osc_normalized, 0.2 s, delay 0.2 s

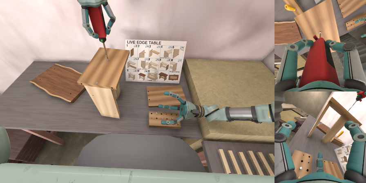R 375 -117 1039, 7 100 5, 100 -7 6, 135, tips 0 -76 147, 66 38 147, -65 37 147. L 548 163 1318, 2 -1 -100, 0 -100 1, 39, tips 0 24 145, 22 -16 146, -29 -12 145. Base. Head 2 53. Camera 99 1 1526, 60 3 -80, 4 -100 0

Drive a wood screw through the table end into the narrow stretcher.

[0.000, 0.000, 0.000, 0.000, 0.000, 0.000, -0.91, 0.000, 0.000, 0.000, 0.000, 0.000, 0.000, 0.000, 0.000, 0.000, 0.000, 0.001, -0.010, 0.000, 0.000, 0.000, 0.66, 0.000, 0.000, 0.000, -0.006, 0.009, -0.010, -0.006, -0.010, 0.009, 0.000, 0.000, 0.000, 0.000, 0.000]
